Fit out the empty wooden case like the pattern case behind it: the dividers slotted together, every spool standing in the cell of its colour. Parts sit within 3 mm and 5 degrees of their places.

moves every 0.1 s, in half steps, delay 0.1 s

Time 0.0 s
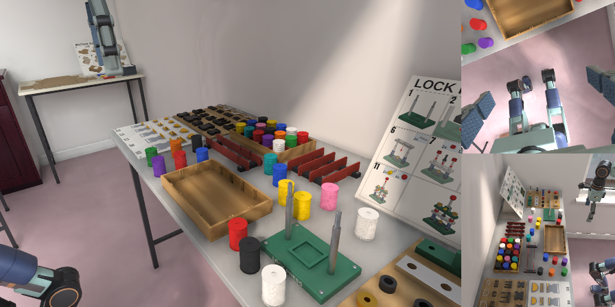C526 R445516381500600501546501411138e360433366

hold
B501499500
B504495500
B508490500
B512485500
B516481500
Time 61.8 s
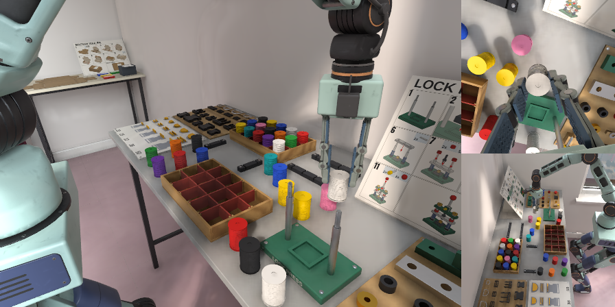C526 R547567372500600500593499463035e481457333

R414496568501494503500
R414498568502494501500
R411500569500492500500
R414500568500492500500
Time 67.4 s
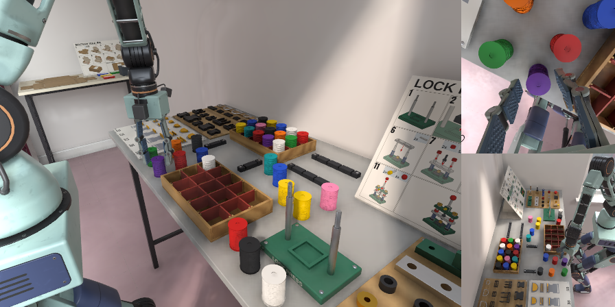C526 R443584429500600500598500480056e450448373

R500500500499500502475
hold
hold
R500500500
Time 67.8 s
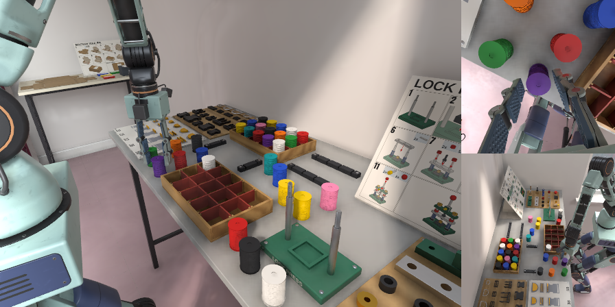C526 R443584429499600500598501480044e451448373

hold
hold
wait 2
R500484500
R503466499
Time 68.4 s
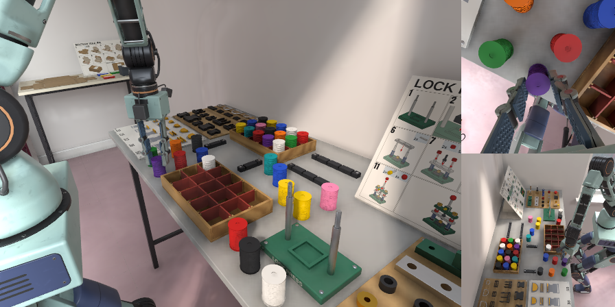C526 R443584429499600499598501481036e451448373

R513442496
R530428490
R552434482500500500500
R574450475
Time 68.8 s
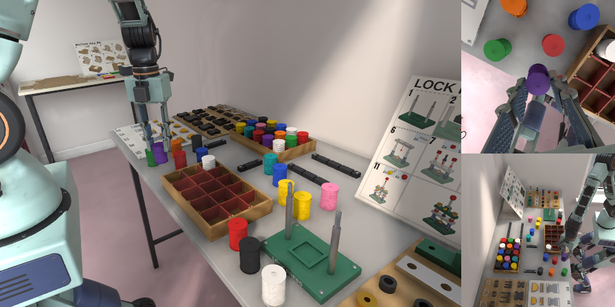C526 R447571428499600500598501481036e448443364

R588470468
R591484466
R594496465
R593502467
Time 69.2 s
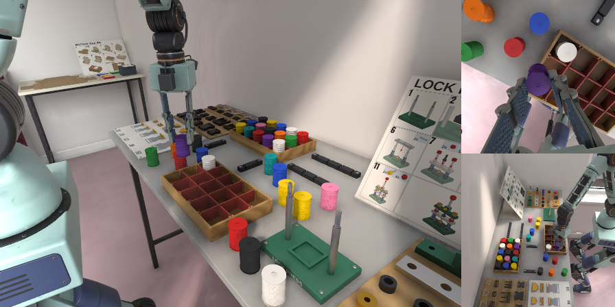C526 R466565421499600500598501481036e449441355

R589508467
R578508470
R556512479
R533514488
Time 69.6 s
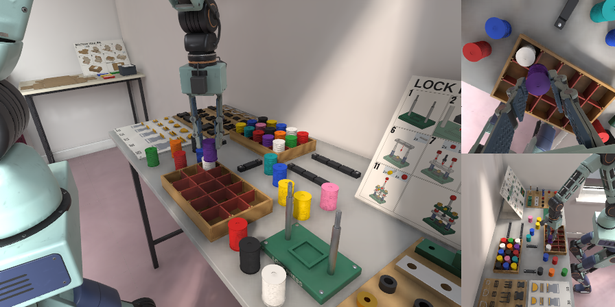C526 R484567414499600500598501481036e456443352

R514510494
hold
R500500500
hold
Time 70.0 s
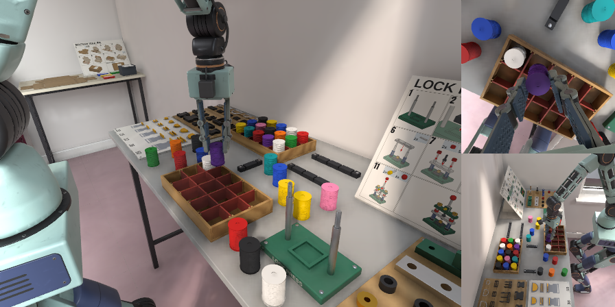C526 R487569413499600500598501481036e458444352

R499502502
R499516502
R499534502501500498500
R500554500
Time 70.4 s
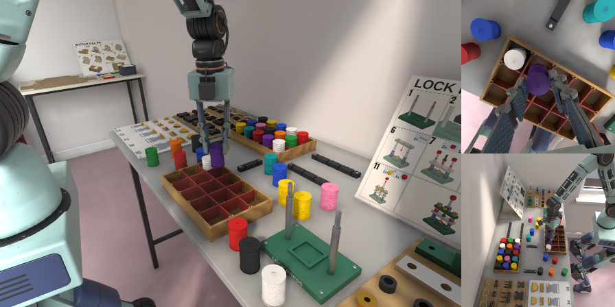C526 R487571413499600500598500481036e459444352

R498562499
R500550500
R499530502
R500514500
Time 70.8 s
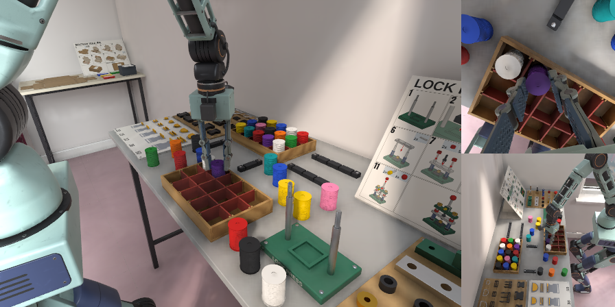C526 R487582413500600500598500481036e464448357

hold
hold
R500500500
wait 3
R500500500500500500511
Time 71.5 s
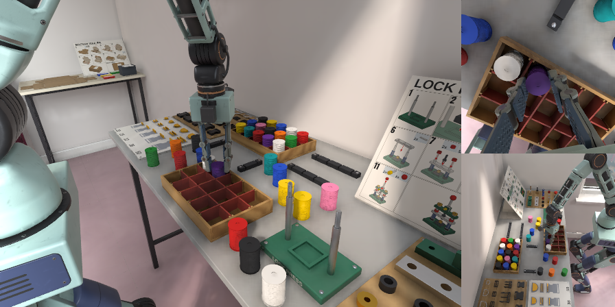C526 R487583413500600500598500480036e465449358

hold
hold
hold
R500494500
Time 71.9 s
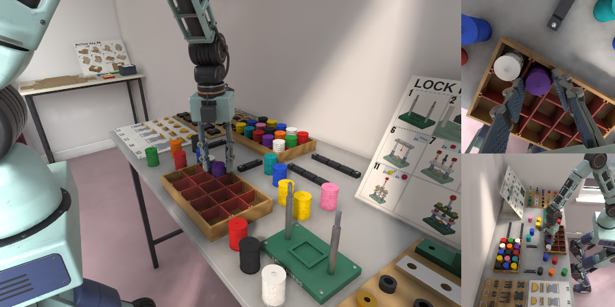C526 R487583413500600500598500480047e465449358

R500482500
R501468494500500500509
R504462479500498500500
R508464457500492500500
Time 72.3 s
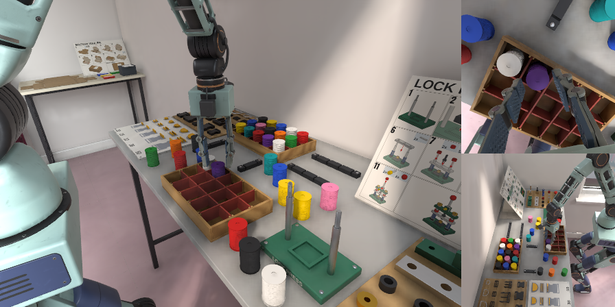C526 R487578412500600500598500481054e463447356

R514472433499486502500
R518482412499480502500
R519492404500476500500
R520496403500472500500
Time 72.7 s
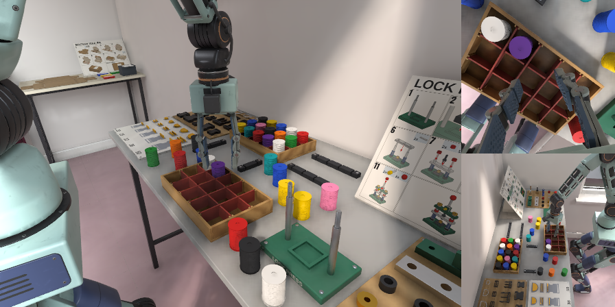C526 R490573397500600500600500492056e457442346

R519498402499472502500
R519500402497472501500
R518502404498472499500
R519504404498474499500
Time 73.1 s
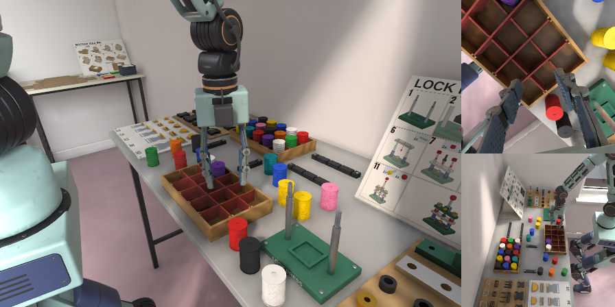C526 R494573376500600500599500513056e452439335

R518508411500478500500
R515512427500484500500
R509514451498492499500
R506514471497496501500
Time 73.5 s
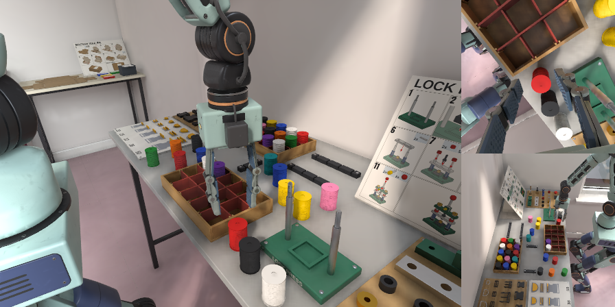C526 R498575358500600501596500527056e450438328

hold
R501502498498500499500
hold
hold
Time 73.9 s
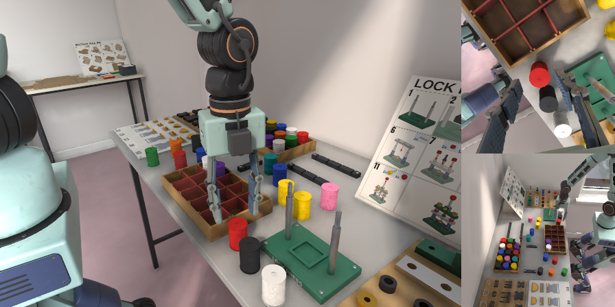C526 R498576356500600500596500528056e451439327

R502518496
R503536495
R504540497
R501532498
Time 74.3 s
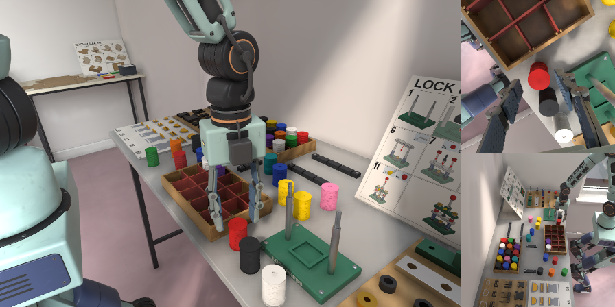C526 R499581355500600500596501528056e455440327

R500516500
R500504500
hold
R500500500500500500475
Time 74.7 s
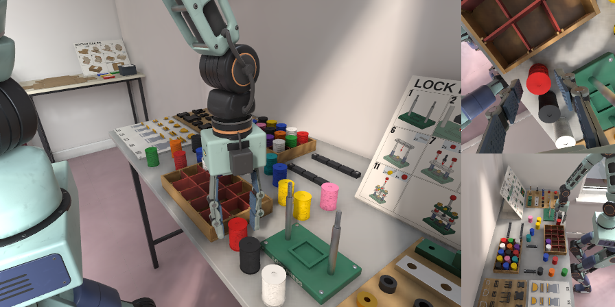C526 R499584355500600500596500528056e459442327

hold
hold
hold
hold
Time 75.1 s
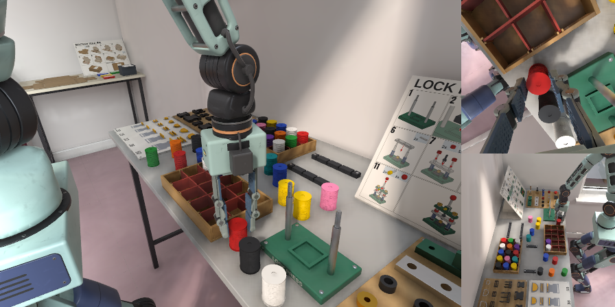C526 R499584355500600500596500528036e459442327

hold
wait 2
R500484500
R501466503
R499442515500508500500
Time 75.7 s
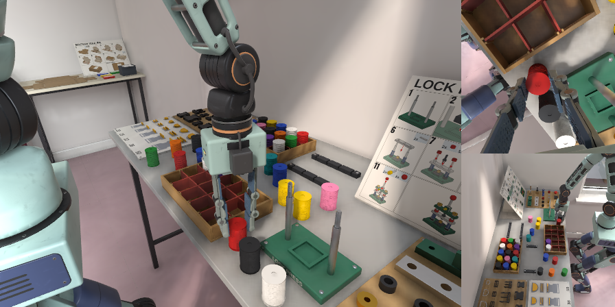C526 R499583355500600500596500528036e458441327

R497430532500516500500
R494436555500522500500
R491452579500526500500
R492470595499528502500
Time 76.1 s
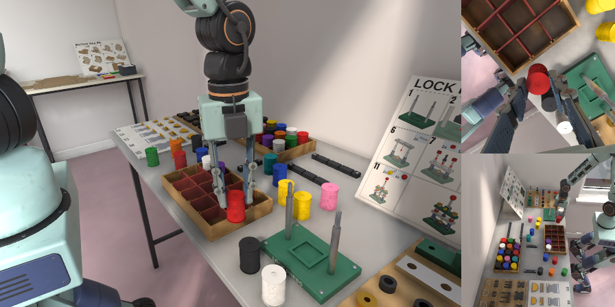C526 R498570362500600500598500518036e447437330

R490486598501530503500
R490496603502530501500e537514525
R489502602503530499500
R490506594503526499500
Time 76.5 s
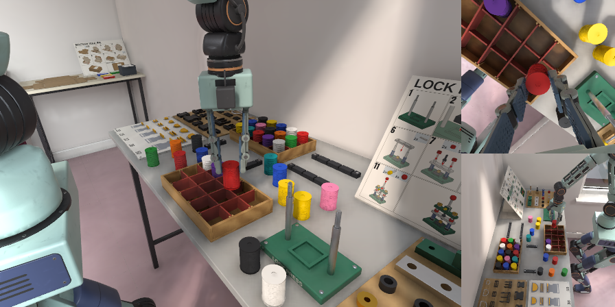C526 R496566383499600499600500496036e450438336

R491510583502520501500
R494514560500512500500
R497514537501506498500
R499508515503502499500
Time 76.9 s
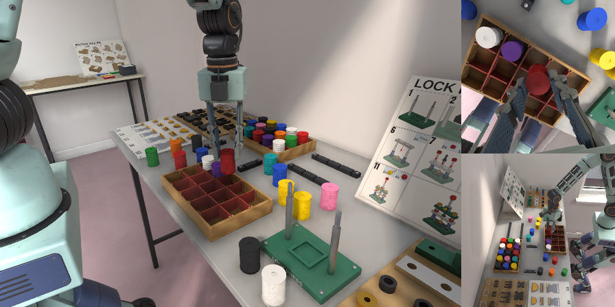C526 R494568401499600499598500481036e458442344

hold
hold
hold
R499516502
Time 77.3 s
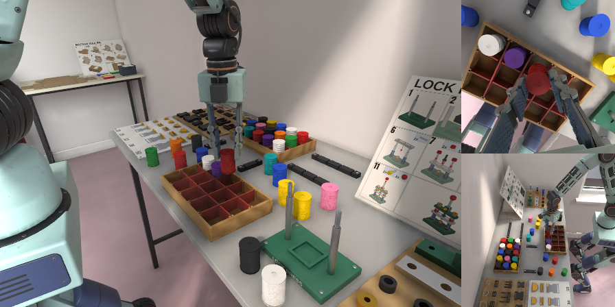C526 R494569403500600500598500480036e459443345

R499536502
R499556502
R500562500
R498550499
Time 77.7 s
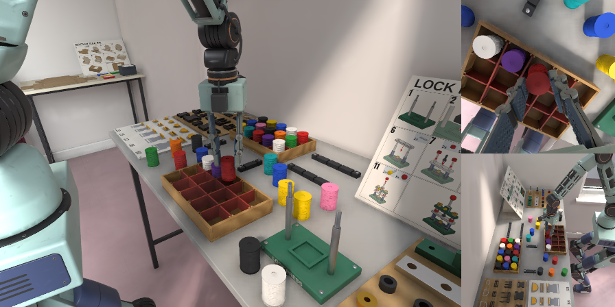C526 R494575403500600500598500480036e463445348

R498530499
R497512501
R500504500
hold
